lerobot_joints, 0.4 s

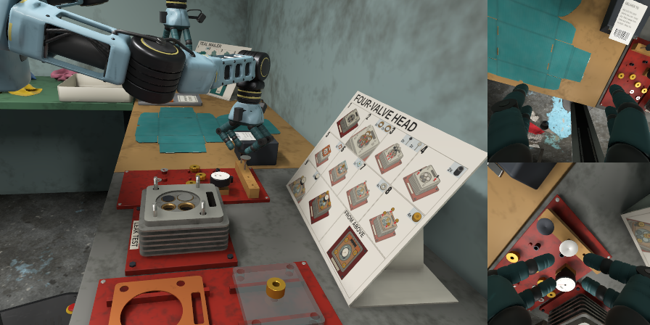R joints 69 26 -70 60 -111 95 -89, 576 -208 888, -8 -4 -100, 50 -86 0, 33, tips 19 -24 109, 19 25 109, -19 25 110, -19 -24 109. L joints 104 32 -90 84 -79 98 -37, 518 135 1090, 0 0 -100, 0 -100 0, 112, tips 19 66 131, 19 -66 131, -19 -66 131, -19 66 131. Torso joints 715. Base. Camera 155 -934 1213, 47 80 -38, 87 -48 7
{"right_j1.pos": 69.4, "right_j2.pos": 25.9, "right_j3.pos": -69.9, "right_j4.pos": 60.2, "right_j5.pos": -111.3, "right_j6.pos": 94.6, "right_j7.pos": -89.1, "right_grip.pos": 30, "right_thumb_x.pos": 18.6, "right_thumb_y.pos": -24.2, "right_thumb_z.pos": 109.3, "right_index_x.pos": 18.6, "right_index_y.pos": 25.0, "right_index_z.pos": 109.3, "right_middle_x.pos": -18.6, "right_middle_y.pos": 24.8, "right_middle_z.pos": 109.7, "right_ring_x.pos": -18.6, "right_ring_y.pos": -24.4, "right_ring_z.pos": 109.1, "left_j1.pos": 103.7, "left_j2.pos": 31.9, "left_j3.pos": -89.9, "left_j4.pos": 83.9, "left_j5.pos": -79.2, "left_j6.pos": 98.5, "left_j7.pos": -37.2, "left_grip.pos": 100, "left_thumb_x.pos": 18.6, "left_thumb_y.pos": 66.1, "left_thumb_z.pos": 131.0, "left_index_x.pos": 18.6, "left_index_y.pos": -66.1, "left_index_z.pos": 131.0, "left_middle_x.pos": -18.6, "left_middle_y.pos": -66.1, "left_middle_z.pos": 131.0, "left_ring_x.pos": -18.6, "left_ring_y.pos": 66.1, "left_ring_z.pos": 131.0, "t1.pos": 714.9, "forward.pos": 0.0, "left.pos": 0.0, "turn_left.pos": 0.0}

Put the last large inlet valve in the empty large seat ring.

{"right_j1.pos": 67.7, "right_j2.pos": 25.4, "right_j3.pos": -70.7, "right_j4.pos": 58.6, "right_j5.pos": -112.0, "right_j6.pos": 92.1, "right_j7.pos": -89.8, "right_grip.pos": 30, "right_thumb_x.pos": 18.6, "right_thumb_y.pos": -24.2, "right_thumb_z.pos": 109.4, "right_index_x.pos": 18.6, "right_index_y.pos": 25.1, "right_index_z.pos": 109.2, "right_middle_x.pos": -18.6, "right_middle_y.pos": 25.1, "right_middle_z.pos": 109.8, "right_ring_x.pos": -18.6, "right_ring_y.pos": -25.0, "right_ring_z.pos": 109.0, "left_j1.pos": 103.7, "left_j2.pos": 31.9, "left_j3.pos": -89.9, "left_j4.pos": 83.9, "left_j5.pos": -79.2, "left_j6.pos": 98.5, "left_j7.pos": -37.2, "left_grip.pos": 100, "left_thumb_x.pos": 18.6, "left_thumb_y.pos": 66.1, "left_thumb_z.pos": 131.0, "left_index_x.pos": 18.6, "left_index_y.pos": -66.1, "left_index_z.pos": 131.0, "left_middle_x.pos": -18.6, "left_middle_y.pos": -66.1, "left_middle_z.pos": 131.0, "left_ring_x.pos": -18.6, "left_ring_y.pos": 66.1, "left_ring_z.pos": 131.0, "t1.pos": 714.9, "forward.pos": 0.0, "left.pos": 0.0, "turn_left.pos": 0.0}
